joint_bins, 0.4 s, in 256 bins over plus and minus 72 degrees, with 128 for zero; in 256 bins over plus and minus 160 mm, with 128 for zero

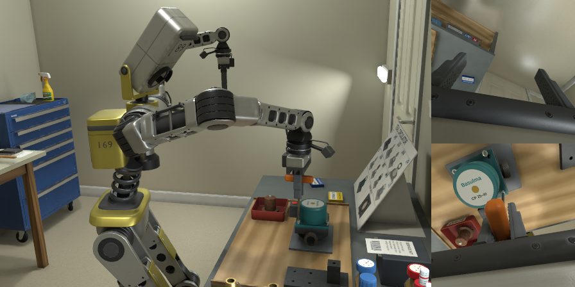R joints 115 37 -124 87 -68 74 64, 502 -216 170, 0 1 -100, -39 -92 -1, 17. L joints 12 132 -1 93 133 -99 2, 311 448 404, 0 0 -100, 0 100 0, 110. Torso joints 400. Base. Camera 287 -1325 615, -1 97 -25, 100 0 -4

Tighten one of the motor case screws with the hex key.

129 127 126 128 129 127 212 0 128 128 128 128 128 128 128 255 128 128 128 128
